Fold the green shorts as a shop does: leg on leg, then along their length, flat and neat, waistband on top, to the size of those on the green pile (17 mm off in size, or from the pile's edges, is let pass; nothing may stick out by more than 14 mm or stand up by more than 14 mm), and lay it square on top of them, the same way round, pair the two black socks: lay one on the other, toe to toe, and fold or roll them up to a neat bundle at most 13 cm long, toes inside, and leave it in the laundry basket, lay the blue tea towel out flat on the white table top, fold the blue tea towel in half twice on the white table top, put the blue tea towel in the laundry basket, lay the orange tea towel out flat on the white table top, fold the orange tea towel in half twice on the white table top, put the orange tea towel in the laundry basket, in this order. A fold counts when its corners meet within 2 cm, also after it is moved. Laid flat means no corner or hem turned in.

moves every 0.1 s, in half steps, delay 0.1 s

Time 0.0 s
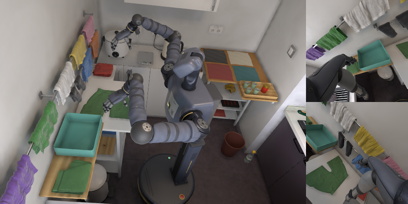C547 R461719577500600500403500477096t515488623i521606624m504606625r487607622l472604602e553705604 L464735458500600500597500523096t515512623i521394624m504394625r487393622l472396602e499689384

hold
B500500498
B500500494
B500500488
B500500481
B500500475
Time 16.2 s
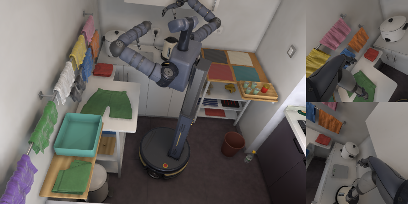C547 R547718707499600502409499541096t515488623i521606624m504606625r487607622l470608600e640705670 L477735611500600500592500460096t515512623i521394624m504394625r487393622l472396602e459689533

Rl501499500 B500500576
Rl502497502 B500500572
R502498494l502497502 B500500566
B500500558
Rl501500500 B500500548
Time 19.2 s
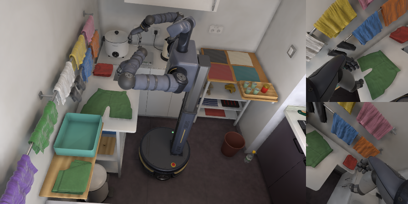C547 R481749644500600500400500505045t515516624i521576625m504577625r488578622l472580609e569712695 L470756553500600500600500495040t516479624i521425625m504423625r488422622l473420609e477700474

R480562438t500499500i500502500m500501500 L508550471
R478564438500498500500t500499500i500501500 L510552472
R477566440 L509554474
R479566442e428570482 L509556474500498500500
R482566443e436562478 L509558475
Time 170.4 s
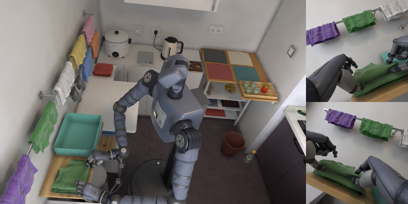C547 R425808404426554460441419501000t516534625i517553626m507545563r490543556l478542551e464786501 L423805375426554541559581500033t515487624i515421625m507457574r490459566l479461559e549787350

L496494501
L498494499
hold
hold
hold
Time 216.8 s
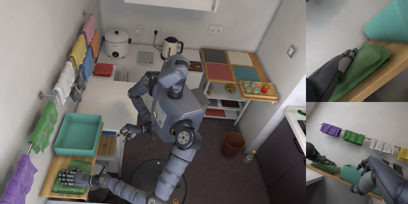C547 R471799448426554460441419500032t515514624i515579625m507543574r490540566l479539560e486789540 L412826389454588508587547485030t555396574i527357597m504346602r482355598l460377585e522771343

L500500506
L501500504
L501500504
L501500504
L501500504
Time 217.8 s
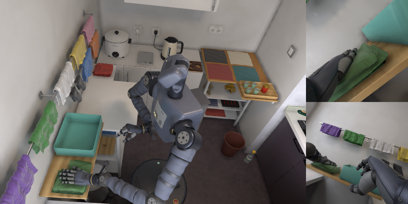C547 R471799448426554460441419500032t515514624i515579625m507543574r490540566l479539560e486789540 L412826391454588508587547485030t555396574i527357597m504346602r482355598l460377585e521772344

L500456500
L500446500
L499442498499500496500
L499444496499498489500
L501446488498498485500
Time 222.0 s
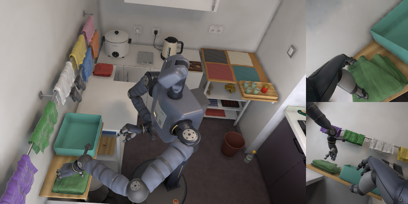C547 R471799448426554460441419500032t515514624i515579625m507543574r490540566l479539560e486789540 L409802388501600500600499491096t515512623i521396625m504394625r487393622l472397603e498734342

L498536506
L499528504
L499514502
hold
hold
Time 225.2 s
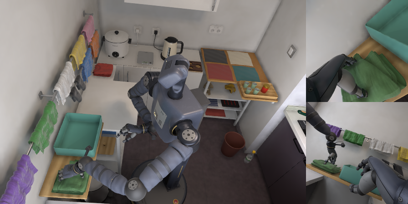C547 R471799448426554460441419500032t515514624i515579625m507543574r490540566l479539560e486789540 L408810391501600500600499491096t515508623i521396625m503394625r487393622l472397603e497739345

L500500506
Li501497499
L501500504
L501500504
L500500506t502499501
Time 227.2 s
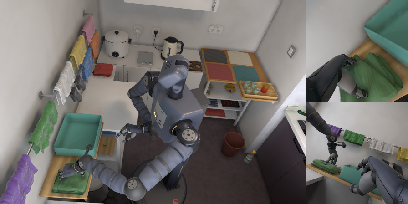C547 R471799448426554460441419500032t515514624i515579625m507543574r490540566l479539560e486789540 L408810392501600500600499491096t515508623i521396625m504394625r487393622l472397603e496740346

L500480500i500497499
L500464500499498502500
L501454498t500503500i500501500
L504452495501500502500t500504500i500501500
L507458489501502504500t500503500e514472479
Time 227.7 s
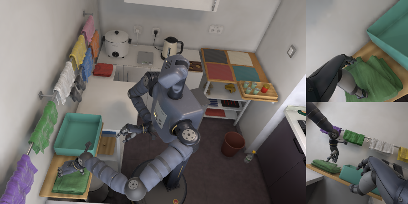C547 R471799448426554460441419500032t515514624i515579625m507543574r490540566l479539560e486789540 L408802392500600500600500492096t515510623i521394624m504394625r487393622l472397603e497737345

L514466481500502506500
L519468470500502508500
L527472456502502507500
L532474444502502507500
L536480437500502506500
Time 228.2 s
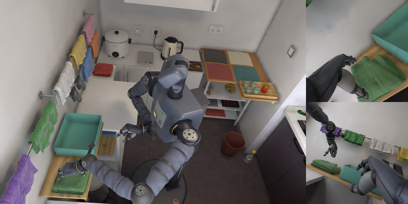C547 R471799448426554460441419500032t515514624i515579625m507543574r490540566l479539560e486789540 L413794384493600501599507490096t515512623i521394624m504394625r487393622l472397603e504732337

L539486434500502506500
L536490437500502506500
L531496448501502504500e547490472
L519498468
L508500488
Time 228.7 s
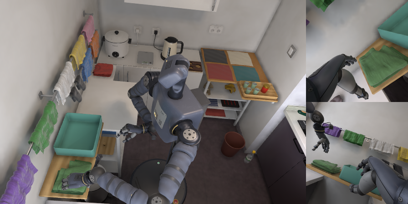C547 R471799448426554460441419500032t515514624i515579625m507543574r490540566l479539560e486789540 L422791369488599501599512488096t515512623i521394624m504394625r487393622l472397603e519730326

L501502498500500500500
hold
L500500500
hold
hold
hold
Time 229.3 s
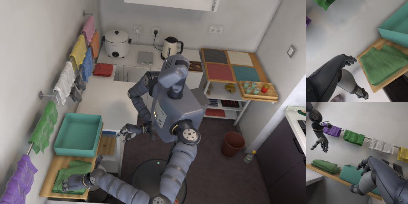C547 R471799448426554460441419500032t515514624i515579625m507543574r490540566l479539560e486789540 L422791368488599501599513488096t515512623i521394624m504394625r487393622l472397603e521729325

hold
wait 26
R487492503500496500500 L518496503502498507500
R472482505502490501500 L538490506505496514500
R457472507504484499500 L559484510505494520500
R446464508505480497500 L575480514508492525500
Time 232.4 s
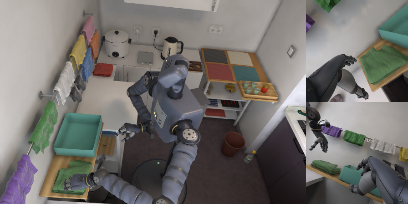C547 R468798449427554458441419498032t515514624i515579625m507543574r490540566l479539560e484786543 L426790369483598503598517490096t515512623i521394624m504394625r487393622l472397603e525731323

R435460509505476497500 L587478516510492530500
R431458510507474498500 L591476515510492532500
R430456512506474500500e454400556 L593476517509492534500
R433456511506476500500 L591478517509490534500
R433458511505476497500 L587480516510490532500
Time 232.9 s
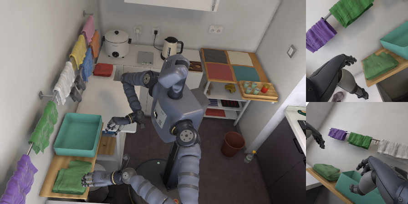C547 R452787450439558446442421481032t515514624i515579625m507543574r490540566l479539560e471765557 L447783373456590507590544499096t515512623i521394624m504394625r487393622l472397603e552738318

R437460510505478497500 L581482514509492527500e578492503
R450468509504482499500 L565484514508494523500
R465478505502488499500 L547490511506496516500
R481488503502494499500 L524496504502498509500
L506500500
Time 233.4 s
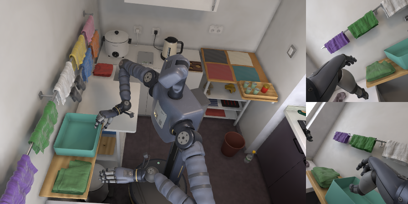C547 R438778452450561439445423467032t515514624i515579625m507543574r490540566l479539560e469746567 L466778377436576510577563509096t515512623i521394624m504394625r487393622l472397603e571738319

hold
hold
hold
hold
B500500504
B500500512
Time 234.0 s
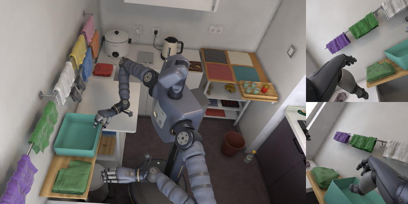C547 R437778452451562439445423466032t515514624i515579625m507543574r490540566l479539560e469745567 L467778377435575509576564509096t515512623i521394624m504394625r487393622l472397603e571737319

B500500522
R501500498 B500500532
R501500496 L503500497 B500500542
B500500551
B500500558
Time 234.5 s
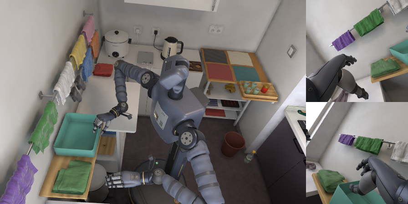C547 R438778442457562435449423461032t515514624i515579625m507543574r490540566l479539560e459745559 L474778370435576503575564516096t515512623i521394624m504394625r487393622l472397603e584737321

B500500564
B500500570
B500500575
R501500498500498500500 B500500579
B500500581
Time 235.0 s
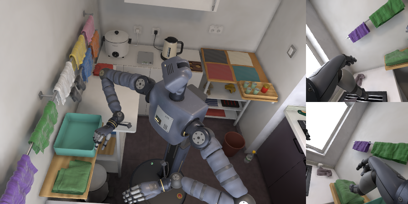C547 R445778414474562426459423450032t515514624i515579625m507543574r490540566l479539560e437745533 L498778353436576487569564534096t515512623i521394624m504394625r487393622l472397603e616737333

B500500582
L502498501 B500500582
B500500581
B500500578
L500500500 B500500574
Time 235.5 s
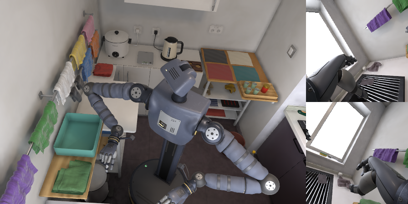C547 R463778384498562422477423440032t515514624i515579625m507543574r490540566l479539560e420745495 L532778342442576469556564553096t515512623i521394624m504394625r487393622l472397603e651737358

B500500569
B500500563
B500500555
R499500502 L498500501 B500500547
B500500539
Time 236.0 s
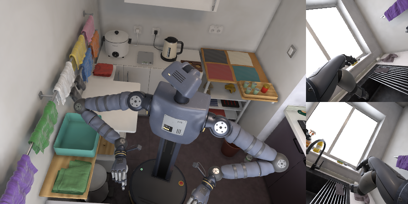C547 R484778364517562423492423436032t515514624i515579625m507543574r490540566l479539560e415745461 L561778340452575455541564565096t515512623i521394624m504394625r487393622l472397603e672737385

R498500501 B500500530
B500500519
L498500499 B500500509
R498500501500502500500 B497500502
B489500500
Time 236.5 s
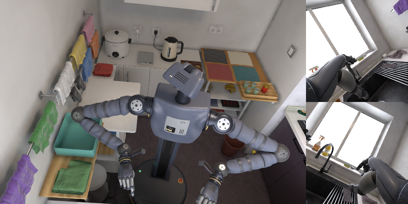C547 R494778358524562426499423436032t515514624i515579625m507543574r490540566l479539560e415745448 L573778342456575451534564569096t515512623i521394624m504394625r487393622l472397603e679737397

B478500499
R502496509 B467500500
R503494511498500499500 B457500500
B449500500
B443500500
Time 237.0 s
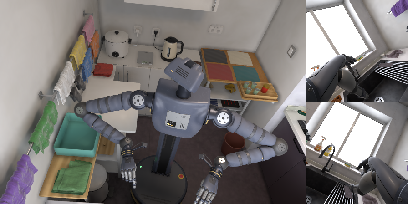C547 R496778370524562425498424436032t515514624i515579625m507543574r490540566l479539560e418745461 L575778354457576451534564569096t515512623i521394624m504394625r487393622l472397603e681737410

B438500500
B434500500
B431500500
B431500500
B432500500
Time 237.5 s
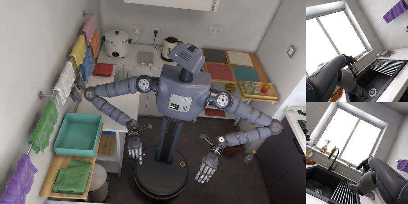C547 R503778404524562425498423436032t515514624i515579625m507543574r490540566l479539560e425745494 L582778387456576451534564569096t515512623i521394624m504394625r487393622l472397603e688737443

L498500499 B436500500
B441500500
B447500500
B454500500
B463500501
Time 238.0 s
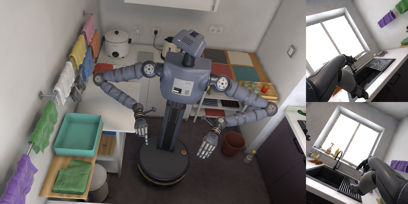C547 R510778437524562425498423436032t515514624i515579625m507543574r490540566l479539560e431745526 L589778420456575451534564568096t515512623i521394624m504394625r487393622l472397603e695738475

B473500501
B483500500
hold
B500500496
B501500489
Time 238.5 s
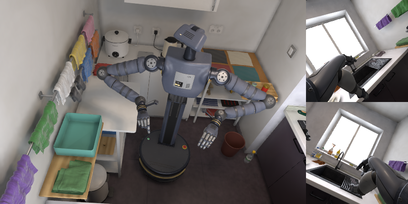C547 R513778450524562425498423436032t515514624i515579625m507543574r490540566l479539560e434745539 L592778433456575451534565568096t515512623i521394624m504394625r487393622l472397603e698738488

B500500480
B500500472
R498498506 B500500466
L498498501500502500500 B500500459
B500500452
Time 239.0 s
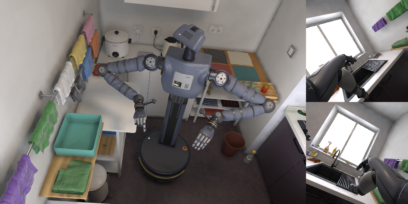C547 R505778454518562423493423436032t515514624i515579625m507543574r490540566l479539560e434745549 L582778431453575454539564566096t515512623i521394624m504394625r487393622l472397603e693738478

R498500499 B500500446
B500500441
B500500436
L499500502 B500500431
B500500426
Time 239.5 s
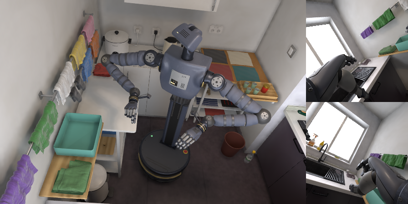C547 R487778469502562421480423439032t515514624i515579625m507543574r490540566l479539560e437744578 L558778431444575466552564556096t515512623i521394624m504394625r487393622l472397603e676737455

L498500499 B500500422
B500500420
R499500502 B500500418
B500500416
B500500414
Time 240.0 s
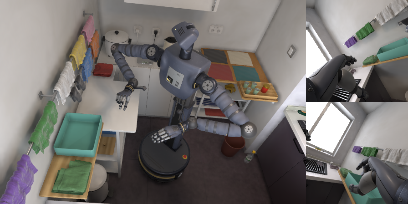C547 R468778497480562424463423447032t515514624i515579625m507543574r490540566l479539560e451744615 L525778440437576483566564539096t515512623i521394624m504394625r487393622l472397603e644738429

B500500414
B500500415
B500500416
B500500418
B500500420
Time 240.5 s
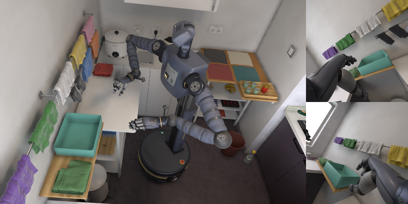C547 R457778532457562434449423461032t515514624i515579625m507543574r490540566l479539560e478744650 L493778460435576504575564516096t515512623i521394624m504394625r487393622l472397603e604738412

B500500424
B500500427
B500500432
B500500437
R501500498 B500500443
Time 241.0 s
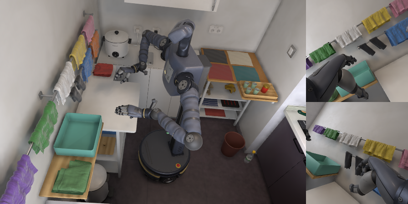C547 R457778565440562449440423477032t515514624i515579625m507543574r490540566l479539560e510744672 L472778486438576522576564494096t515512623i521394624m504394625r487393622l472397603e564738409

L502500499 B500500448
B500500454
B500500461
B500500469
B500500476
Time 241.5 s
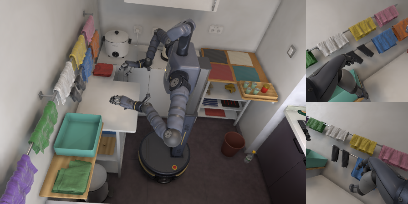C547 R462778586432562461437423489032t515514624i515579625m507543574r490540566l479539560e534745681 L462778505443575533574564480096t515512623i521394624m504394625r487393622l472397603e539737412

R501500498 L501500498 B500500483
R499500498 L501500496 B500500490
hold
hold
hold
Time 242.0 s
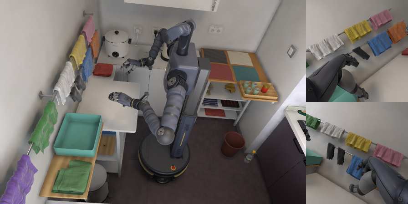C547 R464778592430562465436423492032t515514624i515579625m507543574r490540566l479539560e541745683 L460778511445576536573564476096t515512623i521394624m504394625r487393622l472397603e532737414

hold
hold
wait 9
L499500502
hold
hold
